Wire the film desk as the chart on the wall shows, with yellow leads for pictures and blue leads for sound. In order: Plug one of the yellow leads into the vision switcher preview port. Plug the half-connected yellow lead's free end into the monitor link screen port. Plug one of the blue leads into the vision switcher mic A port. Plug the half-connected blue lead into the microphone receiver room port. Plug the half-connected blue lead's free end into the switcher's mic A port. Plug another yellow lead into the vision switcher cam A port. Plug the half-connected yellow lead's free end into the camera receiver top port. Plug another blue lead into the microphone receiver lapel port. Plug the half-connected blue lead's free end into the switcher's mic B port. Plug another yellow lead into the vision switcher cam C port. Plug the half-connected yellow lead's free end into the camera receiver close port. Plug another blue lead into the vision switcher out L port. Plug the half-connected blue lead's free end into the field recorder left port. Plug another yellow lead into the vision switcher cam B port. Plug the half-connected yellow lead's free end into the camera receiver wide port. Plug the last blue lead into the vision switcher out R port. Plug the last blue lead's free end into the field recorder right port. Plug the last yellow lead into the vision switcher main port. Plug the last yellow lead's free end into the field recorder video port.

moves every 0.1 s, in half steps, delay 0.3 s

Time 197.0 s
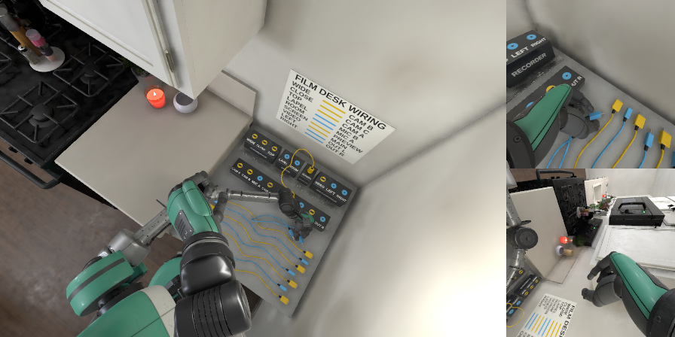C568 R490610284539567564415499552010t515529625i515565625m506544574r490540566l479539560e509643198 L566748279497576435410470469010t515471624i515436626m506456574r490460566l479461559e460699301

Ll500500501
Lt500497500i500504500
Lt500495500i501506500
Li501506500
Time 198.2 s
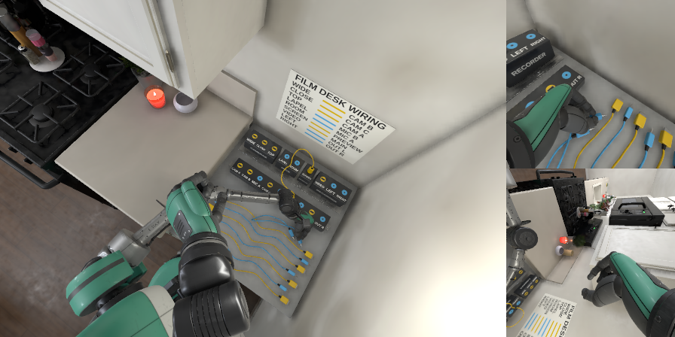C568 R489610284539567564415499552010t515529625i515565625m506544574r490540566l479539560e509643198 L566749279497577436410470469000t515462625i516446625m506456574r490460566l479461560e461699301

L500496502m500500497r500500497l501500497
L500488500m500500497r500500497l501499497
L500478500t502478489i506530484m500500497r500500497
L500474500t502486494i504521490m500500497r500500497l500500498
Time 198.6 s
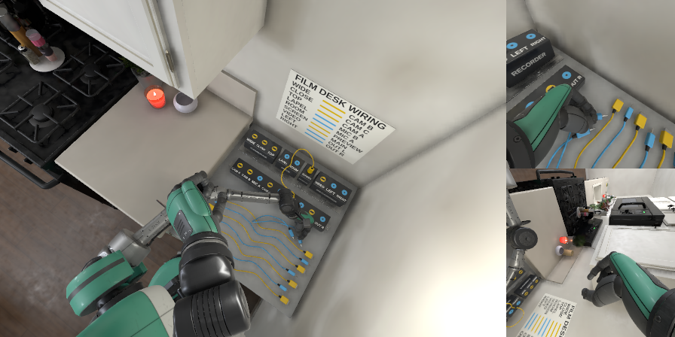C568 R489610284539567564415499552010t515529625i515565625m506544574r490540566l479539560e509643198 L566749279496577436410470469000t516458623i517447626m506456572r490460563l479461557e461699301

L500476500t502492497i503515494m500500497r500500497l500500498
L500482500m500500497l500500498
L500490500t501491497i502516494m500500497r500499498l500499498
L500496500t500487495i499518492m500500497
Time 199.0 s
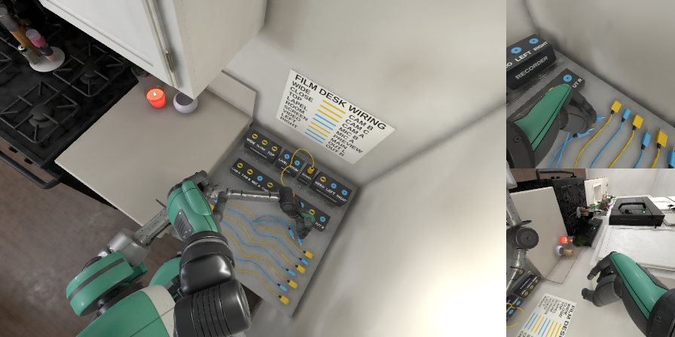C568 R490610284539567564415499552010t515529625i515565625m506544574r490540566l479539560e509643198 L566745280496577436410470469000t515457623i517448625m506456568r490460560l479460554e460697301

Lt501483493i497519491m500499498l500499499
Lt504481491i497519490r499499499l500499499
L498498500502500498500t507480491i502521488l500499500e498490502
L496494504510502495500t508487495i502513493m500500502r500500501l500500501
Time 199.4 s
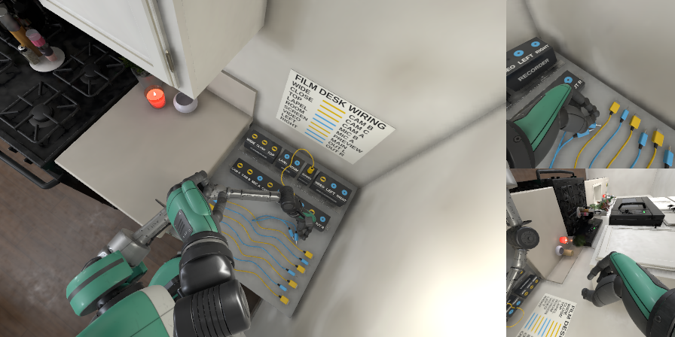C568 R490610284539567564415499552010t515529625i515565625m506544574r490540566l479539560e509643198 L566743280496576436410470469000t512456622i521454624m506456564r491460557l479459551e460696301

L493488509521506492500t508503501i499494501m500500506r500501504l501501503
L489494517527508488500t505514504i497480505m500501510r500501507l501502507
L488502521531510487500t505515505i498480506m500501508r500500506l500501504
L486512523531510487500m500501505r500500504
